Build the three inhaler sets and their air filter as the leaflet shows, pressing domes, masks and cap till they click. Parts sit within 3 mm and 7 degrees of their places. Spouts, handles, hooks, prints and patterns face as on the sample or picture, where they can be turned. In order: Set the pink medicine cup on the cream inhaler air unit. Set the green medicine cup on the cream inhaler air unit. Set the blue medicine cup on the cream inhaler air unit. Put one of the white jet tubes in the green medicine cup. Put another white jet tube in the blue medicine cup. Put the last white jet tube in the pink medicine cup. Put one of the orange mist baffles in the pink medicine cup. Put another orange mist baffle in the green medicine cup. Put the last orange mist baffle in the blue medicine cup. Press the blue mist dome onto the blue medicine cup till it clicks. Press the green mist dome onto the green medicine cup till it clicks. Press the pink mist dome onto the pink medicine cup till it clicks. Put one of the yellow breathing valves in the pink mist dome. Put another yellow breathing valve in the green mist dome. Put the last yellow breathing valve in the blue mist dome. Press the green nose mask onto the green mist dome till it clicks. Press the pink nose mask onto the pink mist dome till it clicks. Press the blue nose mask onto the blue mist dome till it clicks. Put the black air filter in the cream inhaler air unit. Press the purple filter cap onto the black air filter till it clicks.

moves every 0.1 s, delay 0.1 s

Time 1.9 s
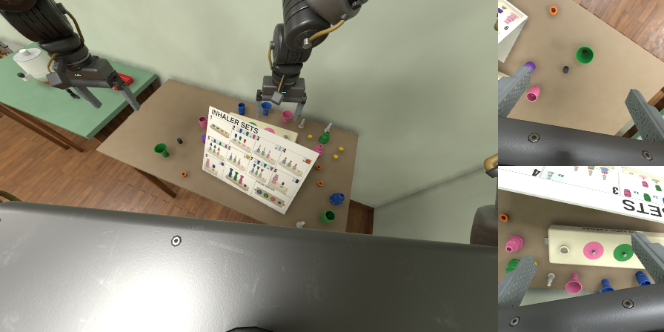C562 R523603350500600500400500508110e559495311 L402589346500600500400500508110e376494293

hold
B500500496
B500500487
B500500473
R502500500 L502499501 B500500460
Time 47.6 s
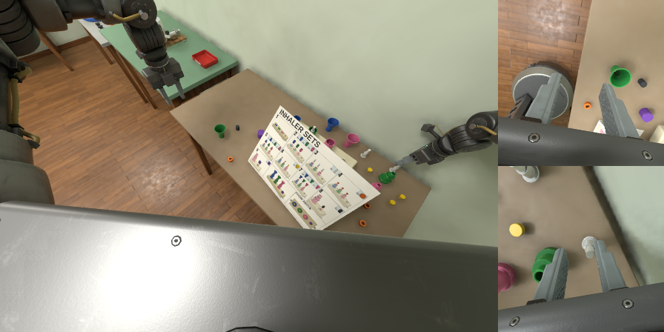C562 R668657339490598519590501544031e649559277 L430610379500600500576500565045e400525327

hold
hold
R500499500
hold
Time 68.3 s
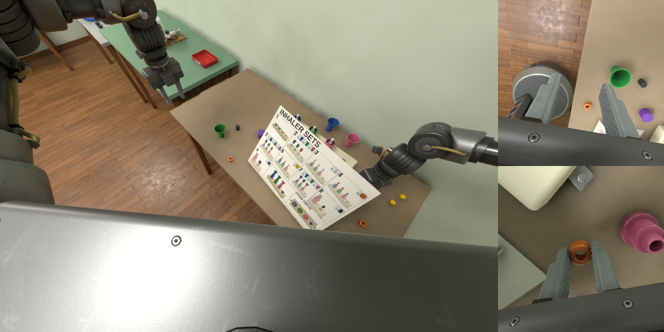C562 R613659315500600500598500519024e649558276 L430610379500600500576500565045e400525327

R477475543
R477475543
R477476542
R477476542
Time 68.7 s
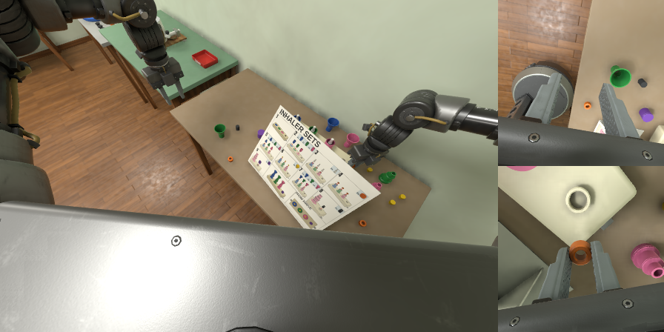C562 R604649332500600500598500518024e640553291 L430610379500600500576500565045e400525327

R477476542e469482533 Le500500500
R478478539e469479530
R481481535e471482525
R485494527
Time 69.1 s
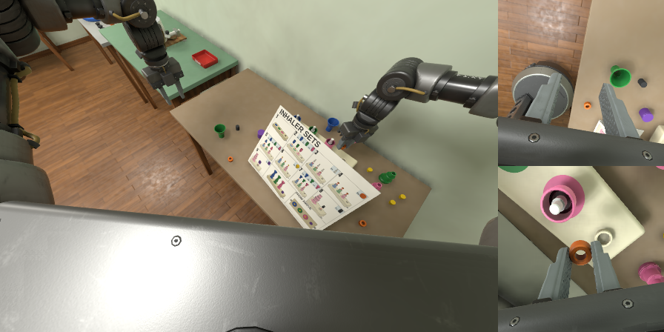C562 R594639349500600500598500519024e627546304 L430609379500600500576500565045e400525327

R489504520
R495507510
hold
hold
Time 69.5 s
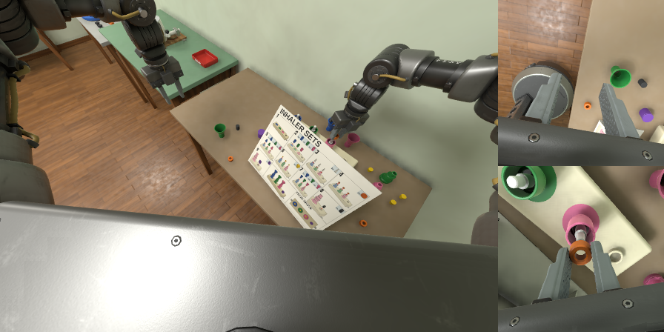C562 R589638358500600500598500518024e619545310 L430609379500600500576500565045e400524327

hold
hold
R499505500
R500509500
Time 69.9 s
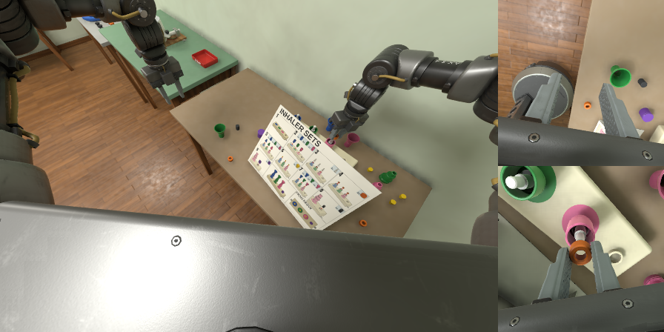C562 R589638358500600500598500518024e619545311 L430609379500600500576500565045e400524327

R500511500
R500509500
R500511499
R500513499
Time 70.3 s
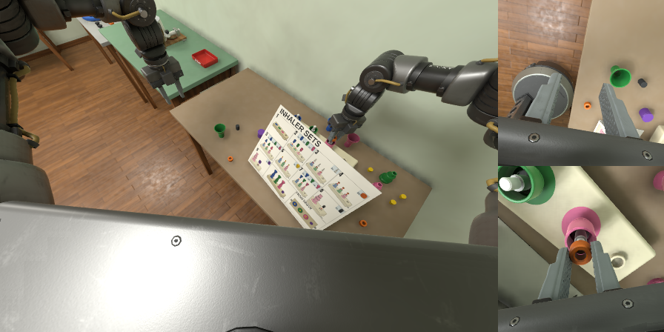C562 R589642358500600500598500518024e619548311 L430609379500600500576500565045e400524327

R500512500
R500509501
R500505500
hold
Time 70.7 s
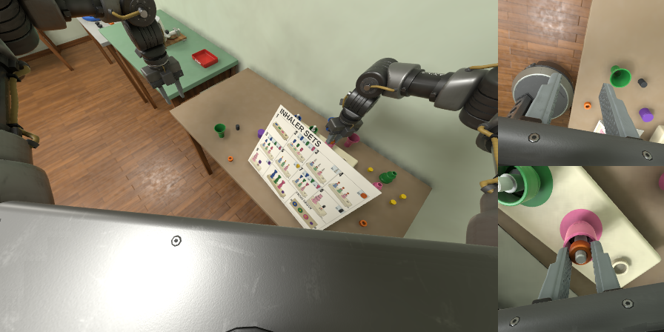C562 R589646358500600500598500518024e618551311 L430609379500600500576500565045e400524327

hold
hold
R500494500
R500485500
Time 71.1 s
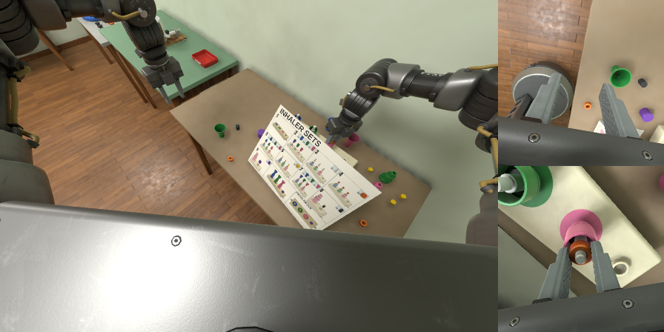C562 R589646358500600500598500518024e618551312 L430609379500600500576500565045e400524328

R500478500
R500478499
R500485499
hold
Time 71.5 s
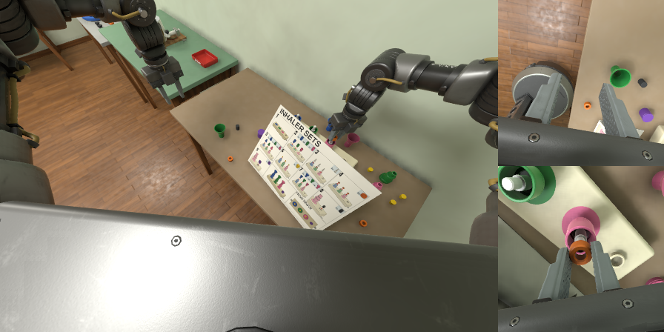C562 R589638358500600500598500519024e619546311 L430609379500600500576500565045e400524327

hold
hold
hold
R500505499
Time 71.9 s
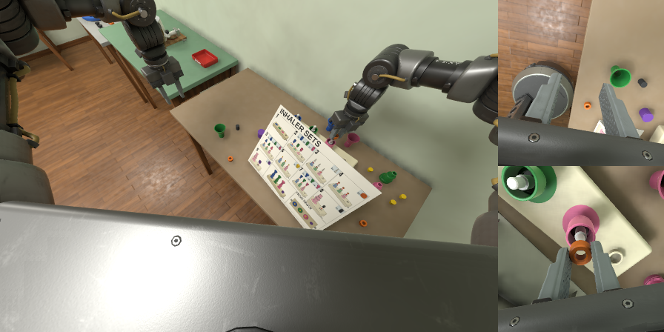C562 R589638358500600500598500518024e619546310 L430609379500600500576500565045e400524327

R500510499
R500513500
R500512501
hold
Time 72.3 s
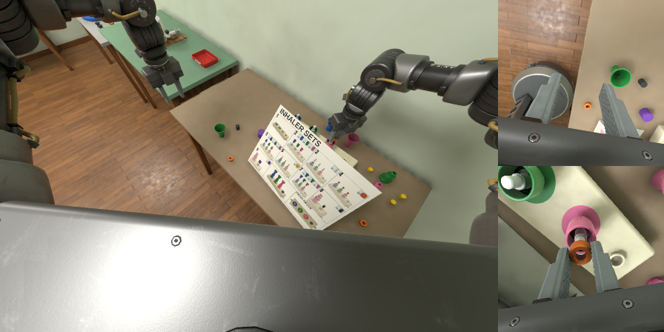C562 R589641358500600500598500518024e619548311 L430609379500600500576500565045e400524327

hold
hold
R500500499
hold
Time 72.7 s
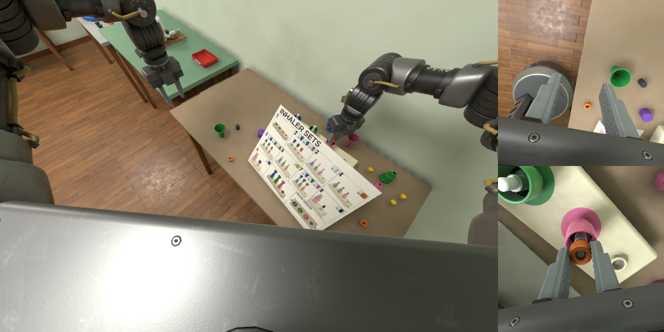C562 R589643358500600500598500518024e619549311 L430609379500600500576500565045e400524327

R500502500
R500506500
R500507500
hold
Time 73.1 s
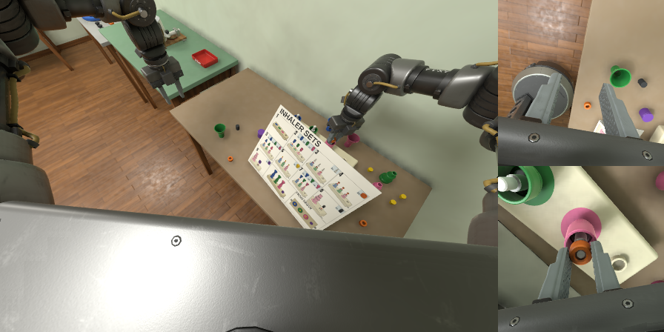C562 R589644358500600500598500518024e619549311 L430609379500600500576500565045e400524327

hold
hold
R500504500
R500507500
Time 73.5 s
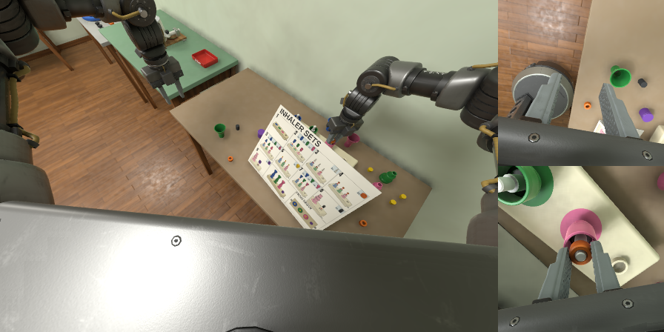C562 R589645358500600500598500519024e618550311 L430609379500600500576500565045e400524327

hold
R500503500
hold
hold
R500494500
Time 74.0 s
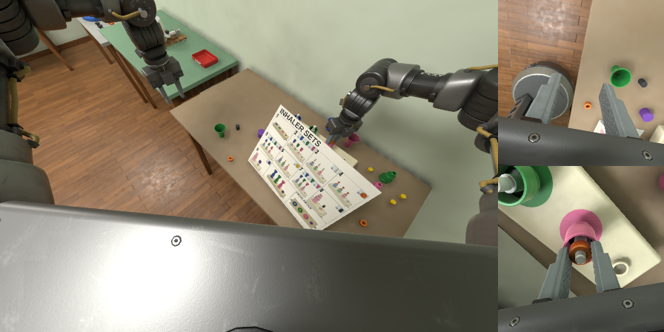C562 R589646358500600500598500518024e618551312 L430609379500600500576500565045e400524328

R500485500
R500478500
R500478499
R499485499
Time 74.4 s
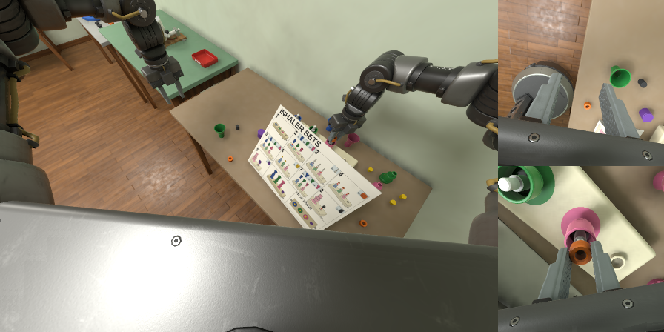C562 R589640358500600500598500518024e619548311 L430609379500600500576500565045e400524327

R500494500
hold
R500500501
hold
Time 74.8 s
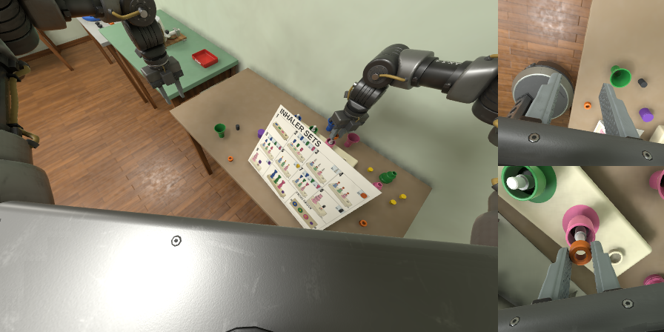C562 R589638358500600500598500518024e619546310 L430609379500600500576500565045e400524327

R499502499
R499507499
R499512500
R500513500
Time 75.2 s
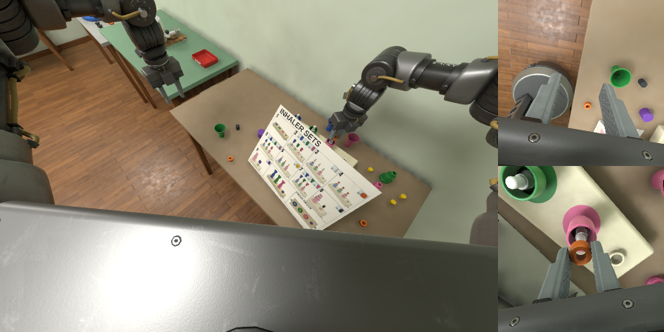C562 R589640358500600500598500518024e619547311 L430609379500600500576500565045e400524328

R500510500
R500505500
hold
hold
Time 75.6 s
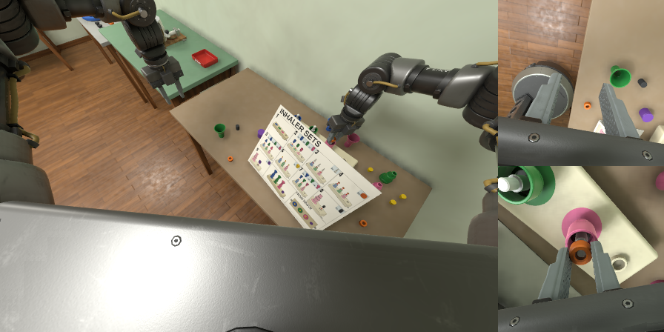C562 R589643358500600500598500518024e619549311 L430609379500600500576500565045e400524327

R500503500
R500507500e498502502
R500506500e498501502
Re499499501
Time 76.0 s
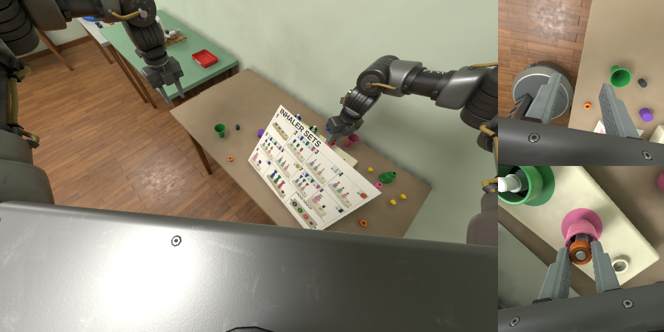C562 R589645358500600500598500519024e618550311 L430609379500600500576500565045e400525327

hold
hold
hold
R500504500
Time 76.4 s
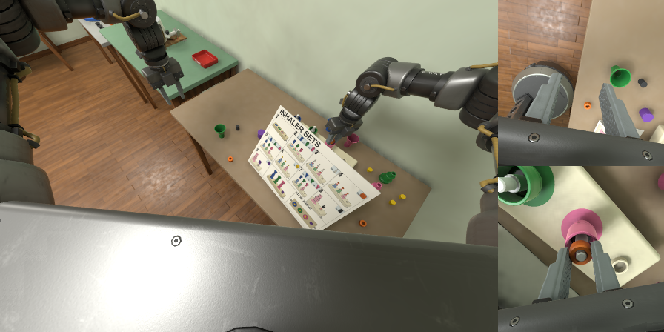C562 R589646358500600500598500518024e618550312 L430610379500600500576500565045e400525327

R500507500
R500506499
hold
hold
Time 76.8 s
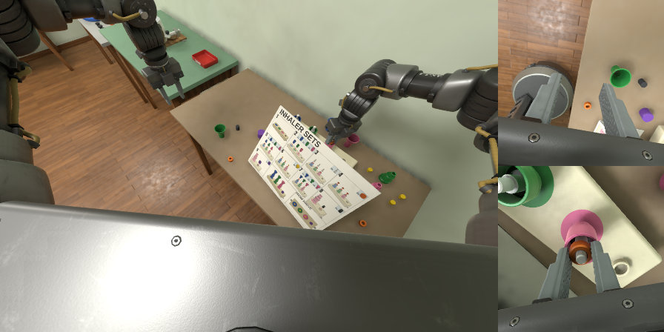C562 R589647358500600500598500518024e618551312 L430610379500600500576500565045e400525328

R500494500
R500485500
R500478500
R500478499
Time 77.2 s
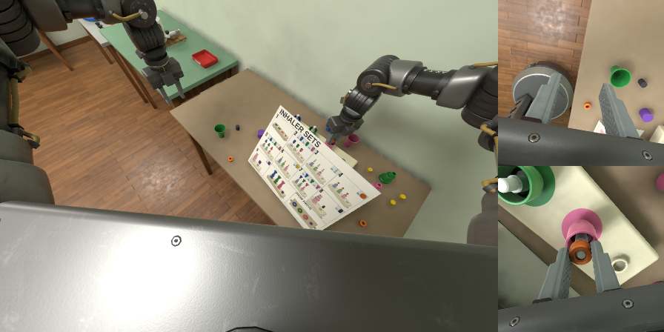C562 R589642358500600500598500519024e619548311 L430610379500600500576500565045e400525327

R500485499
hold
hold
hold
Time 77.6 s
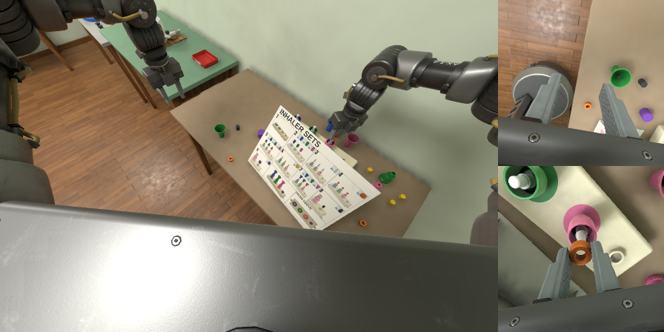C562 R589638358500600500598500519024e619546311 L430610379500600500576500565045e400525328

hold
R501504501
R501508501
R501510501
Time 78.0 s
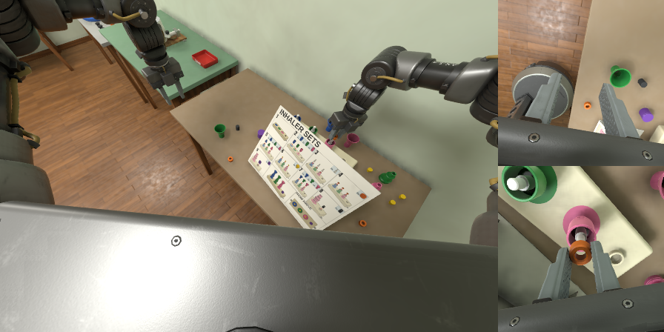C562 R589640358500600500598500518024e619547311 L430610379500600500576500565045e400525328

R500509500
R500511500
R501512500
R501512500
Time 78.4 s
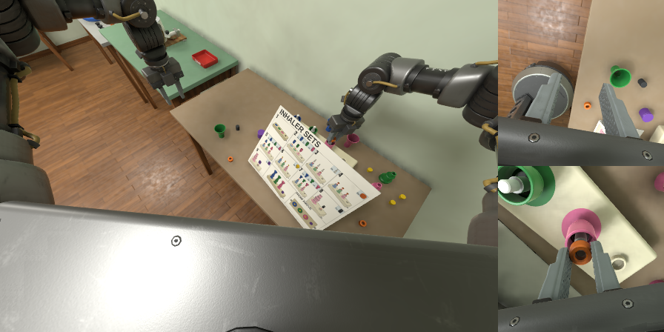C562 R589644358500600500598500519024e618549311 L430610379500600500576500565045e400525327

R500510500
hold
hold
hold
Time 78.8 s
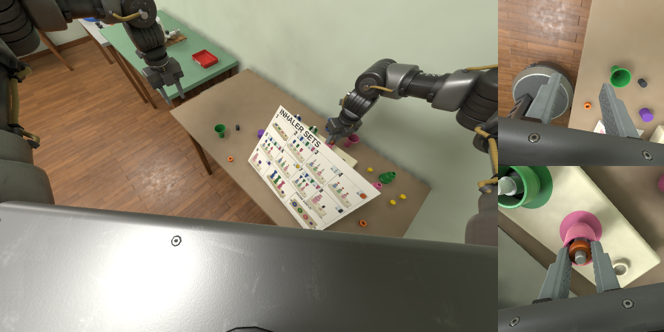C562 R589647359500600500598500519024e618551312 L430610379500600500576500565045e400525327

R500500499500501500516
hold
hold
hold
hold
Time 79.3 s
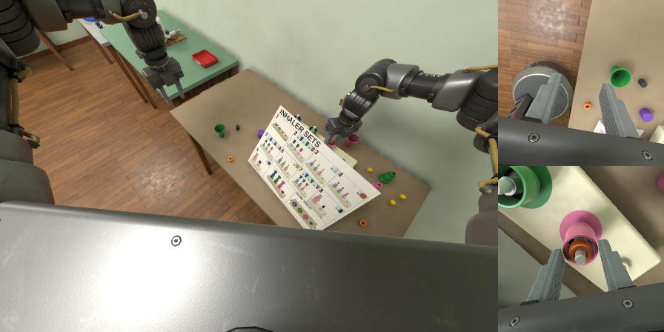C562 R589647358500600500598500518040e618551312 L430610379500600500576500565045e400525327

R500500500
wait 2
R500489500
R501478498500500500505
R504479486
R509491470
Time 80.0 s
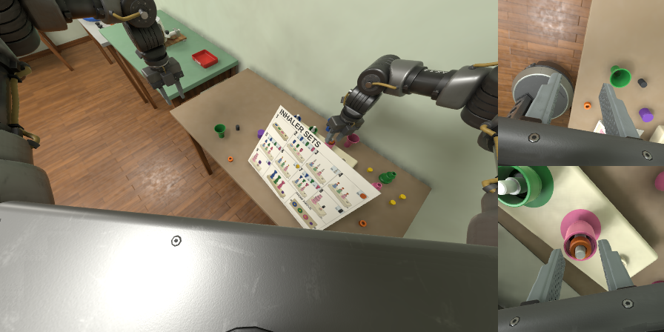C562 R589643358500600500598500518041e619549311 L430610379500600500576500565045e400525327

R512503458
R515511452
R516516450e530506472
R515517450
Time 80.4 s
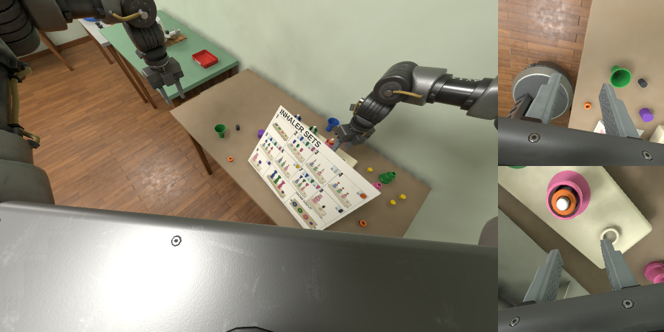C562 R595643341500600501598500518045e633549299 L430610379500600500576500565045e400525328

R514517450
R514518450
R515517451
R515517450
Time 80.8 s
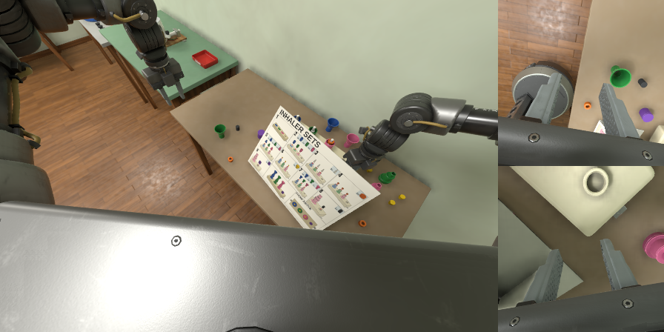C562 R600650323500600501598500518045e642553289 L430610379500600500576500565045e400525327

R515517450
R514518451
R514518451e517507463
R514517451e514506463
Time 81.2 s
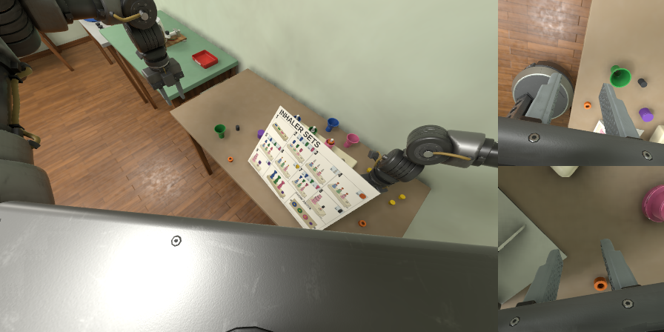C562 R606657303500600500598500518045e650557274 L430610379500600500576500565045e400525328

R514516455e513505463
R512514460
R510511468
R507509476
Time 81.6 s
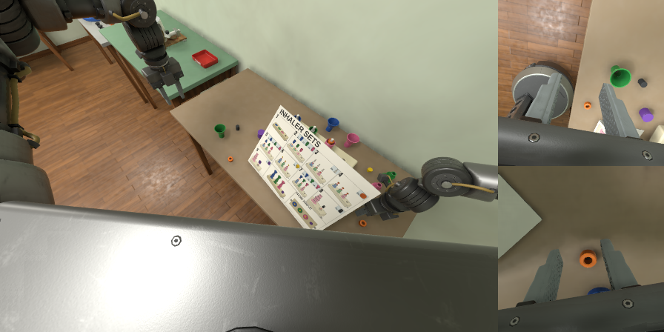C562 R612664284500600500598500518045e656559259 L430609379500600500576500565045e400525327

R504505487
R501502495
hold
hold
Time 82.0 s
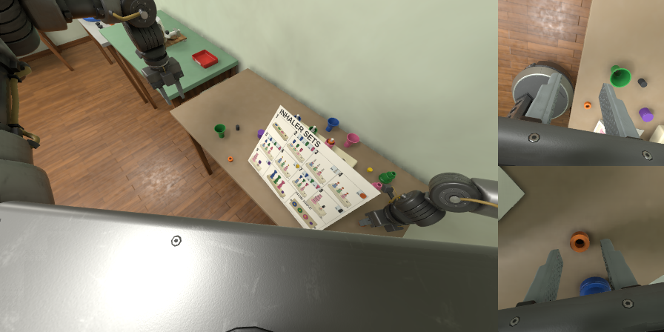C562 R614666278500600500598500518045e658559253 L430609379500600500576500565045e400525328

hold
R499509501
R498517501
R499518500
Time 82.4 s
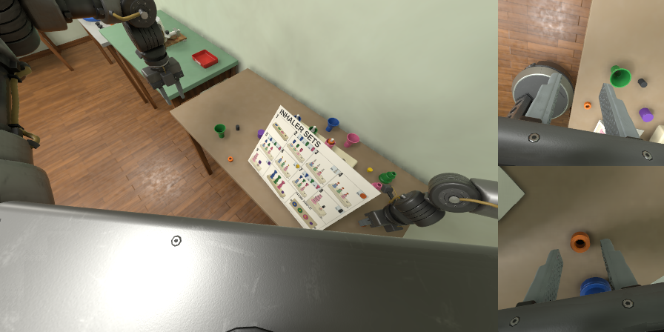C562 R614667278500600500598500518045e657560254 L430610379500600500576500565045e400525328

R500514500
hold
R500502499
hold
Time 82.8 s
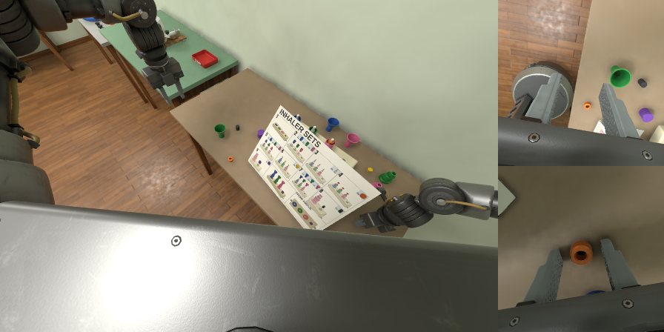C562 R614673278500600500598500518045e656563256 L430610379500600500576500565045e400525327

R500500500500500500475
hold
hold
hold
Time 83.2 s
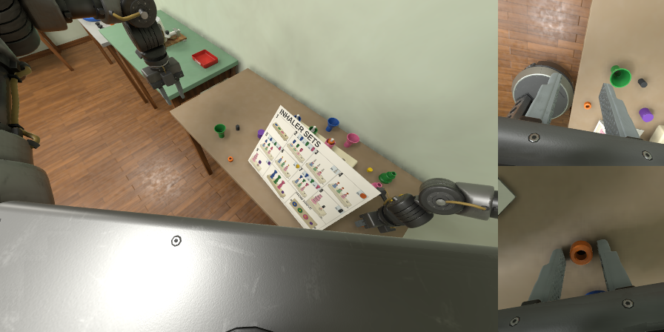C562 R614673278500600500598500518031e656563256 L430610379500600500576500565045e400525327

hold
hold
R500500500500500500494
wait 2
R498490503 L507509496e503499501
R496480508 L515518491e505503503
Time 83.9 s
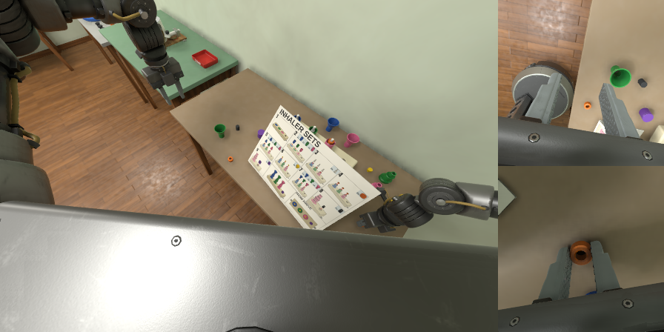C562 R613672278500600500598500518024e657563256 L431611378500600500576500565045e400525328

R493475518 L523527486e506510505
R489475528 L527532484
R485474538 L531537482
R482475543e487488541 L533541480
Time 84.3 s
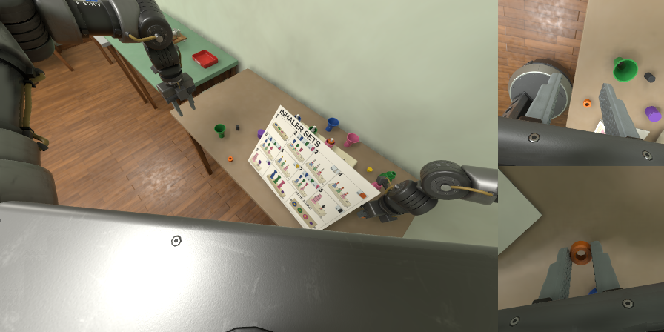C562 R610663287500600500598500518024e656560260 L440621373500600500576500565045e402528330

R481479545e482488545 L535542480
R481482547 L535542479
R481483547 L535541479
R481483546 L535540479
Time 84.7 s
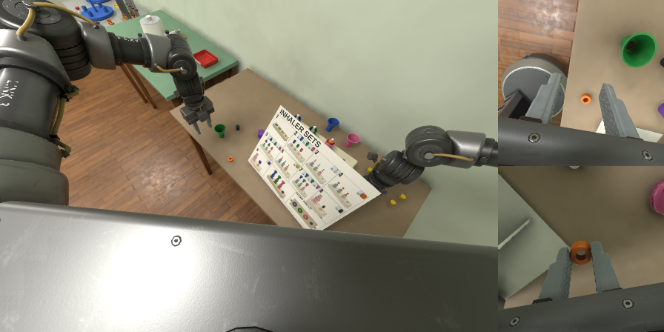C562 R602654305500600500598500518024e649555277 L454639364500600500576500565045e409539333

R481482547 L536541479
R481483547 L535541479
R481483548 L532538481
R480483548e471487534 L529533483
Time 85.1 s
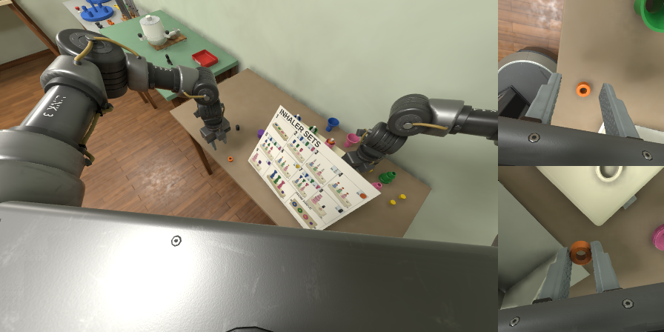C562 R594647324500600500598500518024e640552291 L469655356500600500576500565045e419552336

R480482548 L523527486
R480482547 L517521489
R480483547 L509512494
R480484547e462486528
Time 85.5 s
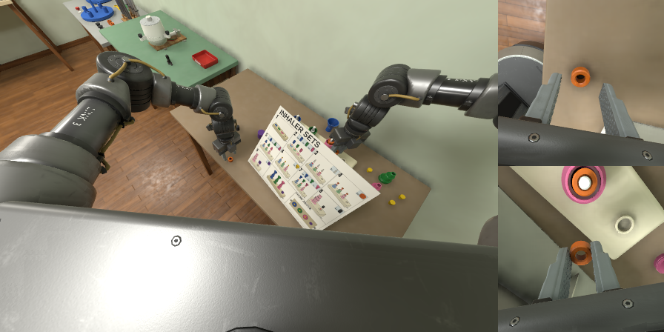C562 R586641344500600500598500518024e628547304 L477666351500600500576500565045e429562336

R481490548e459485528 L500500500
R480494550
R482498546
R484501540
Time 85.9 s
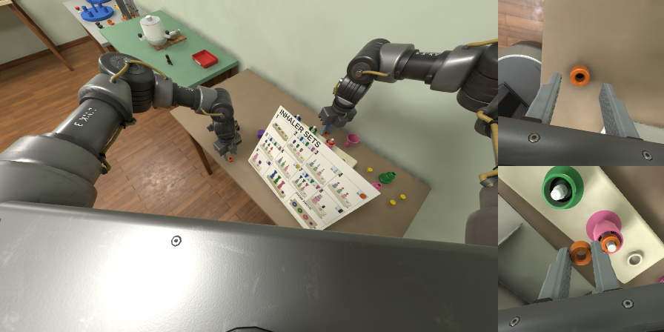C562 R578637364500600499598500518024e611543316 L478666351500600500576500565045e429563336

R488503532
R490504524
R494503513
hold
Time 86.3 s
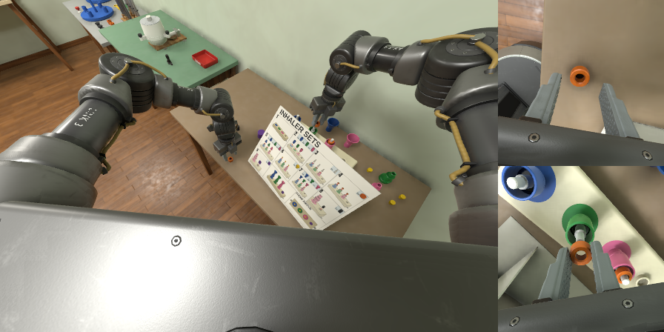C562 R573638376500600500598500518024e595545322 L478667351500600500576500565045e429563336

hold
hold
hold
R500504500 L499509499
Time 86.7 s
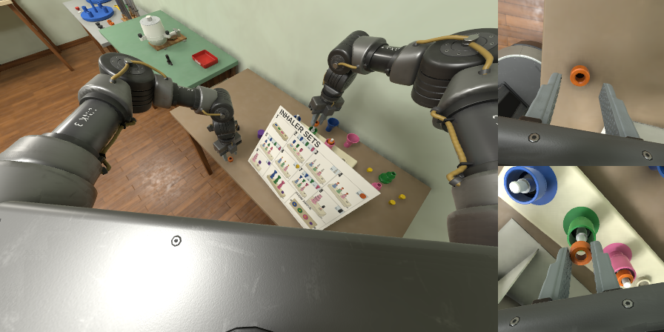C562 R573638376500600500598500518024e593546323 L478666351500600500576500565045e429563336

R500509499 L499517499
R500511499 L499519499
R500510500 L501514500
R500511500 L500508499
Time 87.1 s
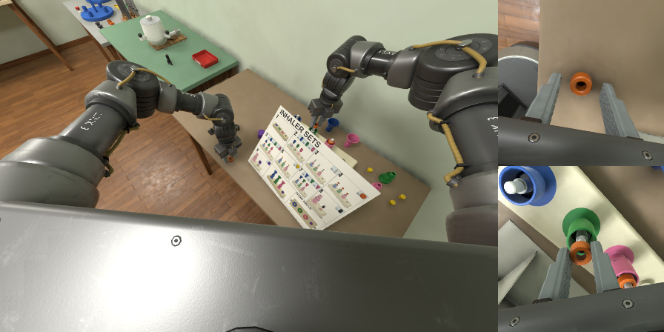C562 R573641376500600500598500518024e593548323 L478672351500600500576500565045e430567335

R500513499
R500512499 L499500500
R500509500
R500505500
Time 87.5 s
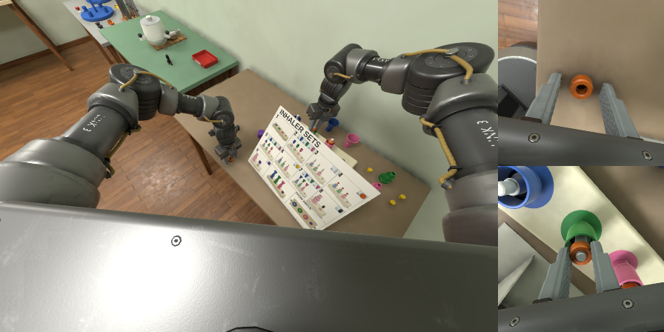C562 R573646376500600500598500518024e592551323 L477674351500600500576500565045e431568335

hold
hold
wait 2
R500500500500500500516 L500500500500500500475
hold
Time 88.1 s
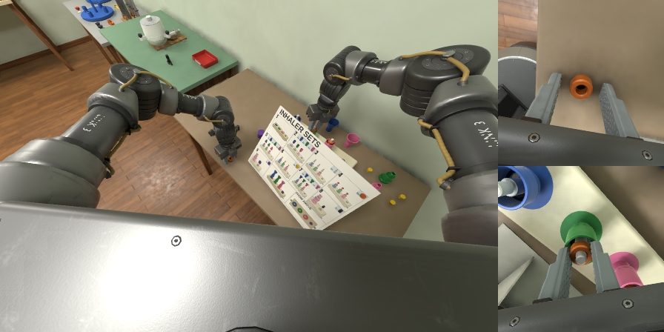C562 R573647376500600500598500518024e592552323 L477674351500600500576500565045e431568335

hold
hold
hold
hold
